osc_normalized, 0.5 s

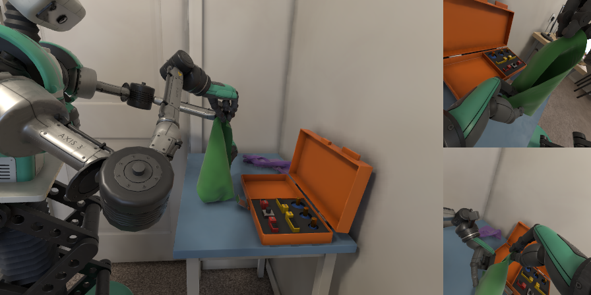R 533 -62 1035, 32 27 -91, 94 4 35, 0, tips 15 38 126, 25 50 126, 7 51 127, -10 43 56, -22 41 51. L 521 -13 871, -75 -40 -53, -57 80 21, 4, tips 15 -36 124, 24 -54 126, 6 -55 126, -10 -41 66, -21 -39 60. Base. Camera 242 -723 1175, 37 87 -31, 92 -38 3

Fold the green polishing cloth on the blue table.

[0.000, 0.000, 0.000, 0.000, 0.000, 0.000, 1.00, 0.000, 0.000, 0.000, 0.000, 0.000, 0.000, 0.000, 0.000, 0.000, 0.000, 0.000, 0.000, 0.000, 0.000, 0.000, 0.000, 0.000, 0.000, 0.000, 0.000, 0.000, 1.00, 0.001, -0.032, 0.002, -0.002, 0.030, -0.005, 0.000, 0.040, 0.001, 0.000, 0.000, 0.000, 0.000, 0.000, 0.000, 0.000, 0.000, 0.000]
